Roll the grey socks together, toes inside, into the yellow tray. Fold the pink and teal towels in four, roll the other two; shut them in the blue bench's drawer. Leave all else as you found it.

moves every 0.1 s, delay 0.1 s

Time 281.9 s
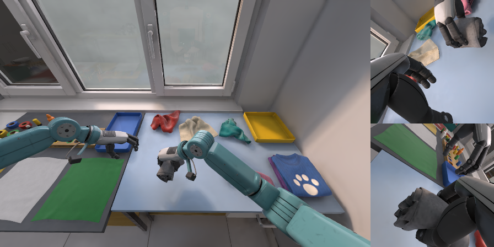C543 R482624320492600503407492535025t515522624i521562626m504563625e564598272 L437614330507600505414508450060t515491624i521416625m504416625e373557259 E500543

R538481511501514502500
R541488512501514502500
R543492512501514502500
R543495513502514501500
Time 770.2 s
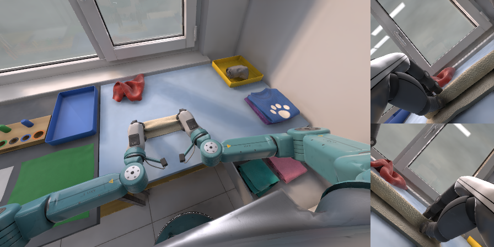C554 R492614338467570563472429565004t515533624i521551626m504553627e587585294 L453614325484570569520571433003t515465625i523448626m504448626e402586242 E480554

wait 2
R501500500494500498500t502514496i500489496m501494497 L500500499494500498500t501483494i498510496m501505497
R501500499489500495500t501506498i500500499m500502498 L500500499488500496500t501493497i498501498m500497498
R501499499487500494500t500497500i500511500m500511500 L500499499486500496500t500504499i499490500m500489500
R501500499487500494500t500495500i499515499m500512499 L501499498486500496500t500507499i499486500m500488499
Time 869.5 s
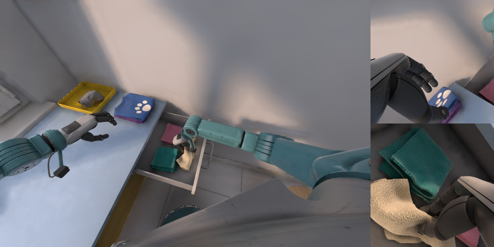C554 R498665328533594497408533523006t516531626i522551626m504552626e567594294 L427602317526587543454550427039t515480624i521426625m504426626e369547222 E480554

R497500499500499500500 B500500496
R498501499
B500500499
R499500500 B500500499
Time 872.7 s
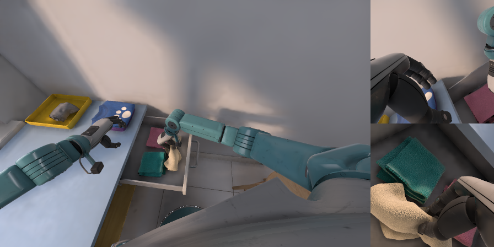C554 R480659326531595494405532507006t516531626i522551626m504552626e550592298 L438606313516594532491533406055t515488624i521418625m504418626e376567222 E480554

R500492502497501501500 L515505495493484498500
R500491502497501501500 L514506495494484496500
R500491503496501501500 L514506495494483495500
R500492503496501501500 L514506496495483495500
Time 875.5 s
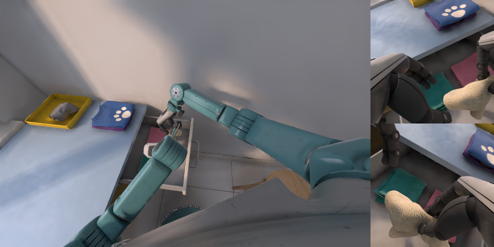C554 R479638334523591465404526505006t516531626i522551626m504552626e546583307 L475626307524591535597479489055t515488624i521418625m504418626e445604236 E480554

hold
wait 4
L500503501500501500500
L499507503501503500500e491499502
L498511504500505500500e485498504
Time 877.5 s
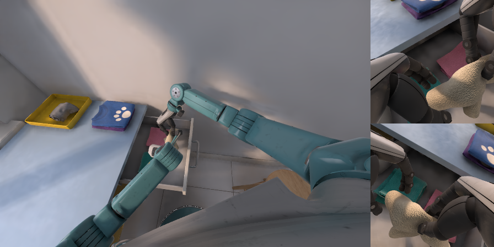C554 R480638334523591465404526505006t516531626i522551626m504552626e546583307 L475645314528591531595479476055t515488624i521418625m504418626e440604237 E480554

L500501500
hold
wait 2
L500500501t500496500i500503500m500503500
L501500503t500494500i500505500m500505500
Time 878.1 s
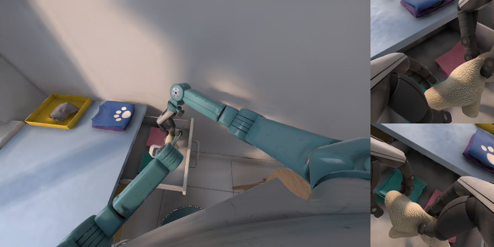C554 R479638334523591465404526505006t516531626i522551626m504552626e546583307 L476646314528591531595479476055t515488624i521418625m504418626e440604237 E480554

L501500504i500505500m500505500
L501500503t500496500i500505500m500506500
L501500503t500496500i500505500m500506500
L502499503i500505500m500506500
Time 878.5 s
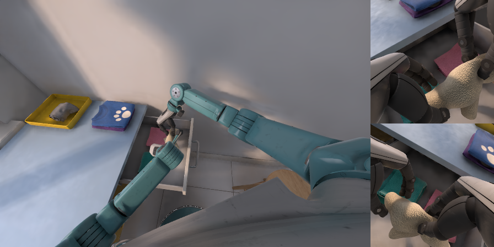C554 R479638334523591465404526505006t516531626i522551626m504552626e546583307 L476646315528591531595479476043t515482624i521424625m504425626e441604238 E480554

Lt500497500i500505500m500506500
L500500501t500497500i500505500m500506500
Lt500496500i500505500m500506500
Lt500496500i500505500m500506500
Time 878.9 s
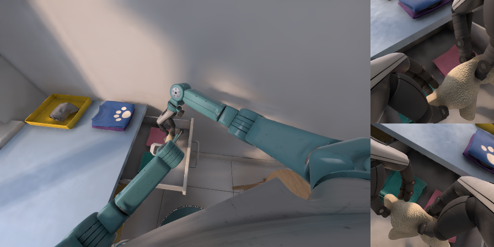C554 R479638334523591465404526505006t516531626i522551626m504552626e546583307 L476646316528591531595479476034t515479624i521430625m504431626e441604238 E480554

Lt500496500i500505500m500506500
Lt500496500i500505500m500506499
Lt500496500i500505500m500506499
Lt500496500i500505500m500506500
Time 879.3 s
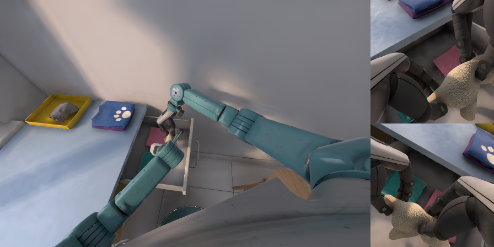C554 R479638334523591465404526505006t516531626i522551626m504552626e546583307 L476646316528591531595479476021t515474624i521437626m504440625e441604238 E480554

Lt500495500i500506500
Lt500495500i500506500m500505500
Lt500495500i500506500m500506500
Lt500495500i500506500m500506500
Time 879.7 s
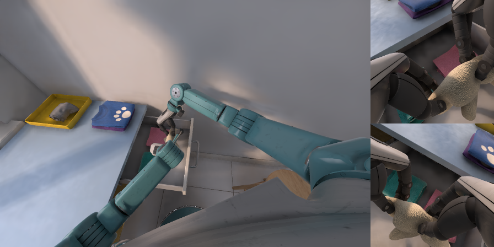C554 R479638334523591465404526505006t516531626i522551626m504552626e546583307 L476646316528591531595479476010t516469625i521443626m504446626e441604238 E480554

Lt500494500i500507500m500506500
Lt500493499i500508498m500506499
Lt500496499i500506498m500503499
Lt500489498i500507498m501505498
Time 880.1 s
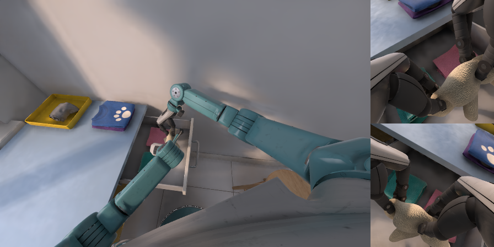C554 R479638334523591465404526505006t516531626i522551626m504552626e546583307 L476646316528591531595479476005t515469626i521449626m504450627e441604238 E480554

Lt501484496i499508497m501506497
Lt501481495i499509497m501506497
Li498511496m500507497
R500500501 L502499499500499499500e498498503
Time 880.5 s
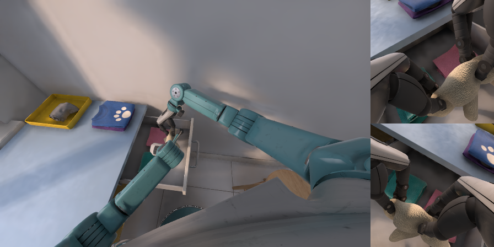C554 R479638334523591465404526505006t516531626i522551626m504552626e546583307 L476646316528591531595479476003t516468626i522449626m504451626e441604238 E480554

R500501502500499499500 L505496498499496498500t501482495e501497505
R499502502500498499500 L507493498499493497500e505497506
R500503502501498499500 L509493497498492496500i500511496e506498506
R500502502501498499500 L509493497498492496500e506498507
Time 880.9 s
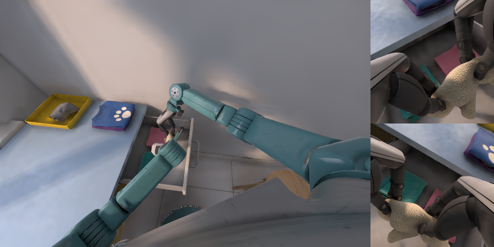C554 R479639335524591465404527504006t516531626i522551626m504552626e545582307 L478644315529590532595476483003t515468626i520449626m503452627e442603240 E480554

R500502502501497498500 L509492497499492496500e506497506
R500504502501497498500 L508495499499493497500e507496506
R500508502501497499500 L507502500498493498500t501481494e507496506
R500512502501497499500 L506508501498493499500e507497507
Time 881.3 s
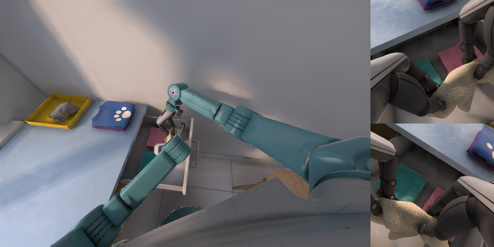C554 R480640336528590468404530500006t516531626i522551626m504552626e543581308 L482642315530589534595471494003t515468626i522450626m503452627e444602242 E480554

R500513503501497499500 L505510502499493499500e506497506
R500510502501498499500 L504508502499495499500e505497505
R500505501
hold
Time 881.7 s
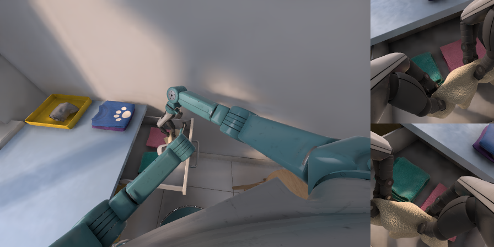C554 R480645336530590470405531497006t516531626i522551626m504552626e539580308 L484645315528590535595469503002t515468626i522450626m503452627e447600245 E480554

hold
hold
L500500500
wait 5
R499504497 L499504497
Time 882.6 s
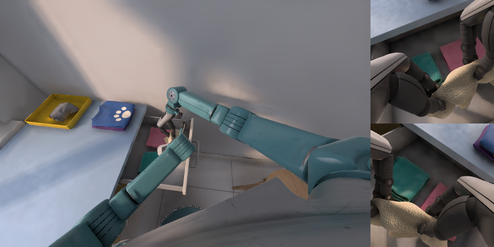C554 R480645336530590470405531497006t516531626i522551626m504552626e539580307 L484645315528590535595469503002t515468626i522450626m503452627e447600245 E480554

R499508494 L497508494e493501498
R498509493 L496509493e490501498
R498509493 L497509493e490501499
R499510493 L497510492e491502498
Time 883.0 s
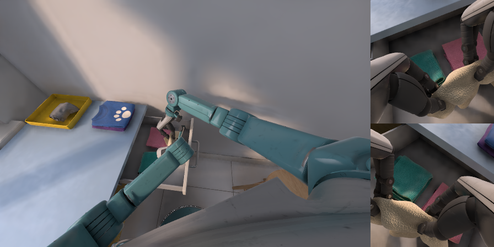C554 R479648334530590470405531497006t516531626i522551626m504552626e539582306 L483648313528589535595469502002t515468626i522450626m503452627e445601245 E480554

R499510493 L497509493e491501498
R499509493 L497509493e492501498
R499509493 L497509493e493501497
R499509493 L497509493e495503494
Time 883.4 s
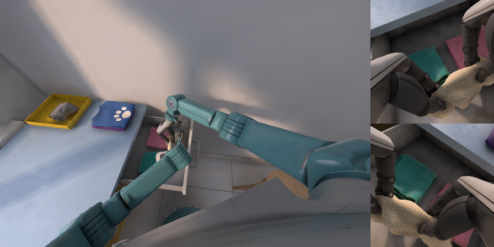C554 R479652332530590470405531497006t516531626i522551626m504552626e539584305 L482652310528590535595469502002t515468626i522450626m503452627e442601244 E480554

R499508493500501501500 L496508493500502500500e496504491
R500508493500502501500 L496508492
R500508493500502501500 L496508493500502501500
R500508493500502500500 L496509493500502501500
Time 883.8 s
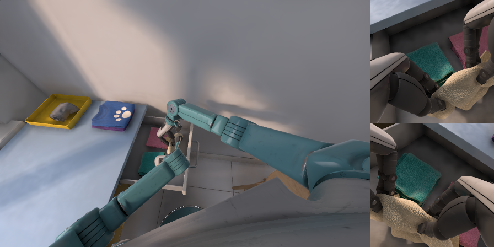C554 R479655329529591470405530499006t516531626i522551626m504552626e540586303 L480655307529589534595469501002t515468626i522450626m503452627e440603241 E480554

R500508494500502500500 L496509493500503501500
R500509493500502501500 L496508493
R500508493500502501500 L496507493500502501500
R500508494500502502500 L497508493500503501500
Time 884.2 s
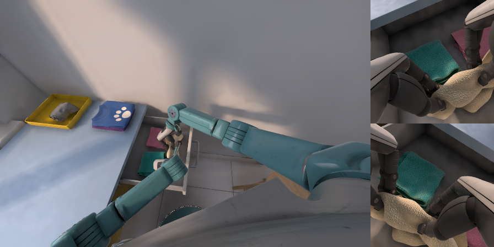C554 R478659325527591469404529502006t516531626i522551626m504552626e541588301 L478659304529590533596471497002t515468626i522450626m503452627e437604238 E480554

R501508495500502502500 L498508494500503502500
R502507495500502502500 L498507495501503502500
R502507495500502502500 L498507496501503502500
R501507495500503503500 L498507495500503503500
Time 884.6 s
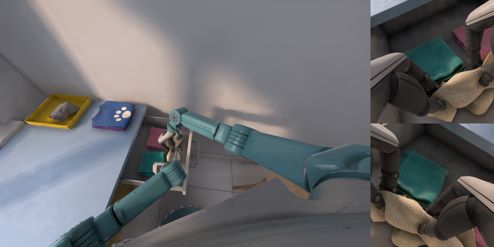C554 R479663323524592468404527505006t516531626i522551626m504552626e544591299 L477663302528590533596473493002t515468626i522450626m503452627e436604236 E480554

R501507495500503503500 L498507495500503503500
hold
L499502499500501500500
hold
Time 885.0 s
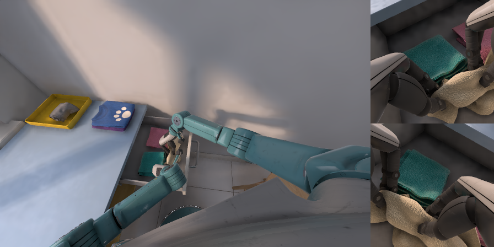C554 R479665321520592467403524508006t516531626i522551626m504552626e546593297 L477665300526591532597476490002t515468626i522450626m503452627e435605235 E480554

L500500500
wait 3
Lm502505497
Lt500487496i498505498m501500498
L500499500t500497498i499493500m501488500
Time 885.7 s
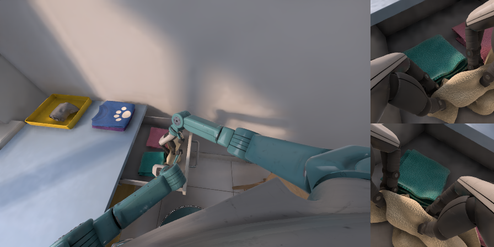C554 R479665321521592467403524508006t516531626i522551626m504552626e546593297 L477665300527591532596476489003t516468626i522449626m504451627e435605235 E480554

Lt500504499i499487501m500487500
Lt500506499i500485500m501485499
Li500486499m500490499
Li500495499m500495499
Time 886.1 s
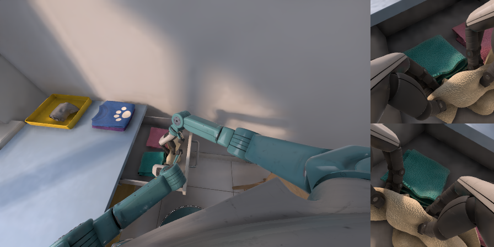C554 R479665321521592467403524508006t516531626i522551626m504552626e546593297 L477665300526591532596476489021t515472624i521436626m504436626e435605235 E480554

Lt500501500
Li500502500
hold
Lt500499500
L499499500
hold
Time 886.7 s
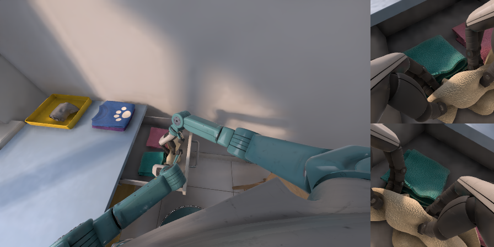C554 R479665321521592467403524508006t516531626i522551626m504552626e546593297 L477665300526591532596476489025t515473624i521434626m504434625e435605235 E480554

hold
L500499500
hold
hold
hold
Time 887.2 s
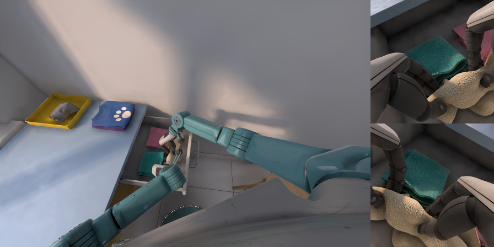C554 R479665321521592467403524508006t516531626i522551626m504552626e546593297 L476664300526591532596476489024t515473624i521434626m504434625e435605235 E480554

L499496499500500501500
L498491498
L496486497500500502500e494499502
L494484497500500504500e494498504
L490489502499500506500
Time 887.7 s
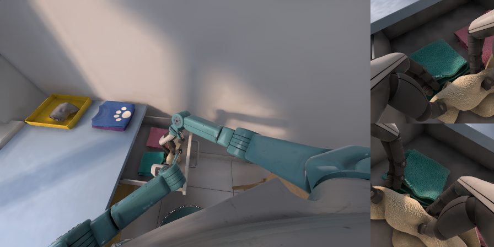C554 R479665321521592467403524508006t516531626i522551626m504552626e546593297 L475661299525592532597477489024t515473624i521434626m504434625e434604235 E480554

L487495508498501507500
L484499512497501507500
L483500512497500507500
L484503511497500507500
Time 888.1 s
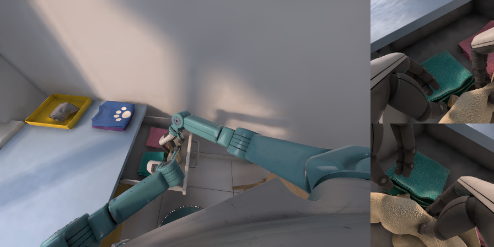C554 R479665321521592467403524508006t516531626i522551626m504552626e546593297 L470658302517594529598486489024t515473624i521434626m504433625e432603238 E480554

L485507510498500507500
L488512508499500506500
L492515506499500505500
L497514503
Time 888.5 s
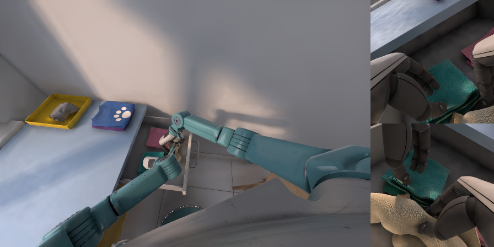C554 R479665321521592467403524508006t516531626i522551626m504552626e546593297 L463661306507596526599495489024t515473624i521434626m504433625e433602241 E480554

L499511501500500501500
L500506500
L500502500
hold
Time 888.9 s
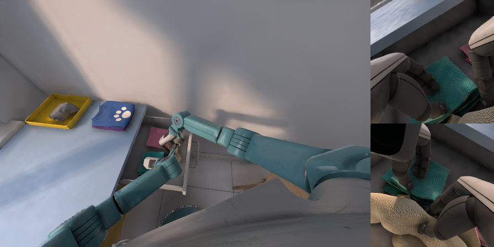C554 R479665321521592467403524508006t516531626i522551626m504552626e546593297 L462665307505597526599498489024t515473624i521434626m504434625e435602242 E480554

hold
L497501500500500501500m500500501
L494501501
L491500501499500502500
L489500502499500502500e493497504
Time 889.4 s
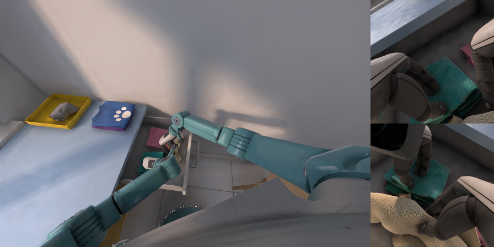C554 R479665321521592467403524508006t516531626i522551626m504552626e546593297 L460665307504597526599499489024t515473624i521434626m504435625e435602242 E480554

L488501502499500503500
L487501501499500503500m500499500
L487500501
L487500502500500502500m500498500
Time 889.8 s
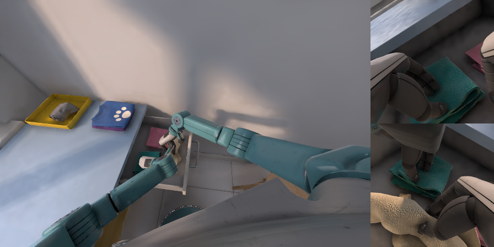C554 R479665321521592467403524508006t516531626i522551626m504552626e546593297 L455666307500597524599503489024t515473624i521434626m504434625e432601243 E480554

L487500502499500503500
L487500502499500503500
L488501501499500502500
L488501501499500502500
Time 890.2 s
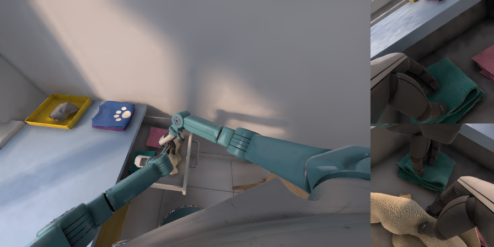C554 R479665321521592467403524508006t516531626i522551626m504552626e546593297 L450665308496597523599506489024t515473624i521434626m504433625e430600243 E480554

L488500502499500503500
L488500502500500503500
L490501501500500502500t499501501m500499501
L493501501
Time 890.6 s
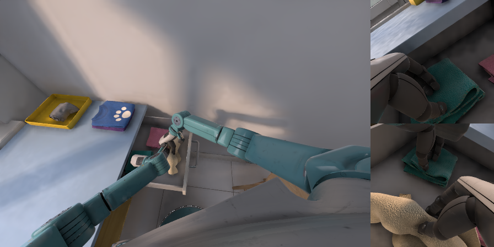C554 R479665321521592467403524508006t516531626i522551626m504552626e546593297 L445665309493597522599510489024t515473624i521434626m504433625e428600243 E480554

L496500501500500501500
hold
Lt500500499
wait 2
L501495499500500498500t500505500i500495500m500495500
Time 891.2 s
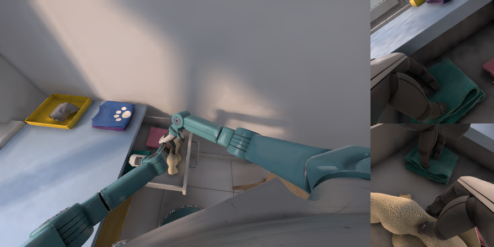C554 R479665321521592467403524508006t516531626i522551626m504552626e546593297 L443665309492597522599511489024t515473624i521434626m504433626e427600243 E480554

L502488499500500497500t500512500i500490500m500488499
L506483497501499495500t501519499i500485500m500484499e490498498
L512481496502499494500t500517500i500485500m500485500
L518484493503498493500t500510500
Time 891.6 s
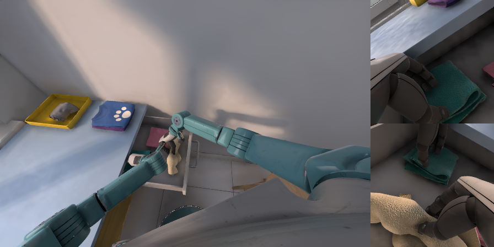C554 R479665321521592467403524508006t516531626i522551626m504552626e546593297 L444662308495597522599508489039t515480624i521427626m504425625e425599242 E480554

L522488492502497493500m500493500
L525491491502497494500m500498500
L527492491503497494500m500501500
L527493491503496494500t500499500
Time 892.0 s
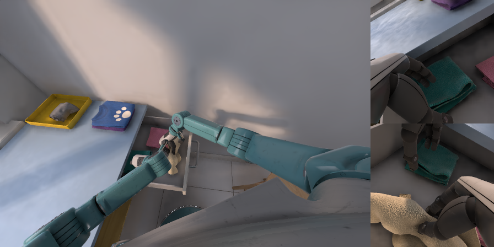C554 R479665321521592467403524508006t516531626i522551626m504552626e546593297 L454655305505596526600497493065t515493624i521414626m504412625e426601240 E480554

L527495492502496494500m500501500e513504498
L528498493502497494500e514503499
L527500492502497494500e515504497
L528500492502496494500e517504496
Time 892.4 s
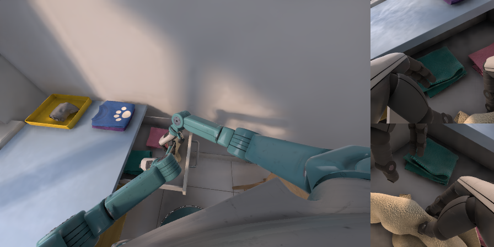C554 R479665321521592467403524508006t516531626i522551626m504552626e546593297 L466653302512595530599488498064t515493624i521414626m504414626e432602239 E480554

L527500493502497495500
L522501494502498496500
L516500496502498497500
L508500497
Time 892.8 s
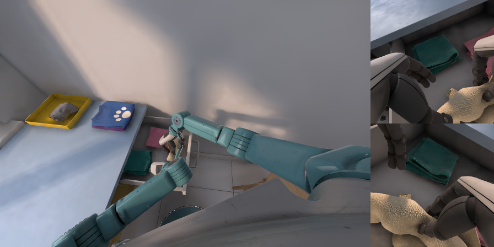C554 R479665321521592467403524508006t516531626i522551626m504552626e546593297 L476653299517593534598482502064t515493624i521414626m504414626e438604237 E480554

L503500499
hold
hold
L500503502499499500500
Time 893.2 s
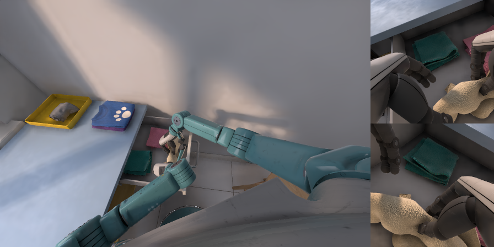C554 R479665321521592467403524508006t516531626i522551626m504552626e546593297 L479653298518592535598480503064t515493624i521414626m504414626e440604237 E480554

L501506503499498501500
L502510505499497502500e507496510
L503512506499496503500e508493515
L503514506499496503500e507492516
